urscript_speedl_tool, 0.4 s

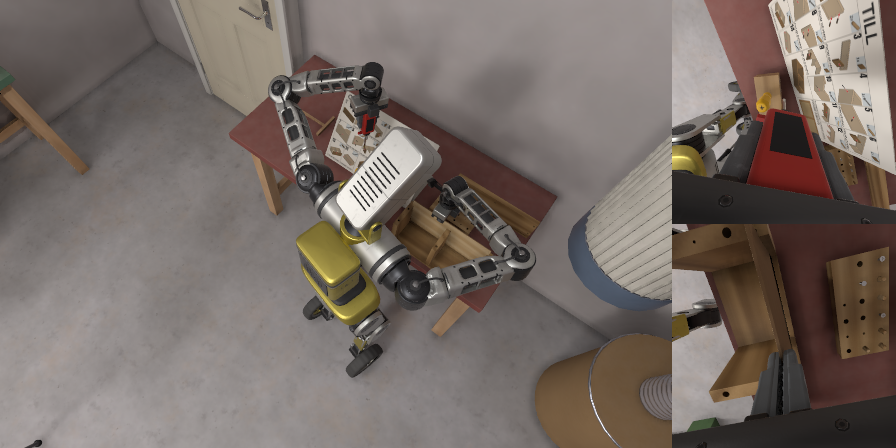R 345 1393 689, -1 100 0, 63 0 78, 2. L 83 1180 940, -2 100 0, 94 2 35, 42. Base. Camera 1580, -2 90 43, 100 2 0

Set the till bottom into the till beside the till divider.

speedl(in_tool([-0.001, 0.001, 0.059, 0.00, 0.00, 0.00]), a=5) # right
rq_move(255) # right
speedl(in_tool([0.000, 0.000, 0.000, 0.00, 0.00, 0.00]), a=5) # left
rq_move(181) # left
set_base([0.000, 0.000, 0.000])
